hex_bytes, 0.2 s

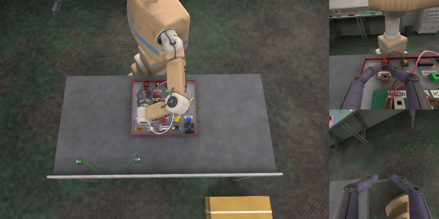R -651 1153 1035, -51 80 -31, 9 41 91, 27, tips 0 -22 146, 0 22 146. L -126 1354 612, -4 44 90, 100 2 4, 8, tips 0 13 147, 0 -12 147. Base. Camera 1437, 0 94 34, 100 0 0

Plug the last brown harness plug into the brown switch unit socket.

800800800800800800C8980080080080080080073E8007FB7807E983BFFF800800800800800800800800800
